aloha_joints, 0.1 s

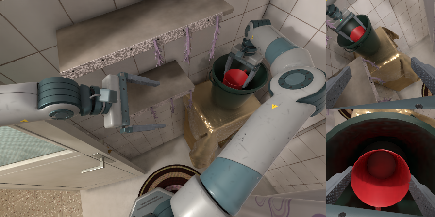R joints -40 113 15 57 -59 80 -127, 492 -793 189, -3 4 -100, 98 19 -3, 113. L joints 135 -2 -101 103 -56 24 -17, 390 -333 423, 1 -74 -67, -89 30 -35, 128. Torso joints 860. Camera 139 -286 824, 49 -12 -86, -41 -91 -10
[2.348, -0.040, -1.764, 1.801, -0.970, 0.411, -0.301, 1.00, -0.698, 1.977, 0.254, 0.993, -1.021, 1.404, -2.210, 0.88, 0.860]

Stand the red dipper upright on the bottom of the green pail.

[2.347, -0.040, -1.764, 1.802, -0.970, 0.411, -0.301, 1.00, -0.788, 1.955, 0.267, 1.010, -1.007, 1.314, -2.211, 0.86, 0.860]
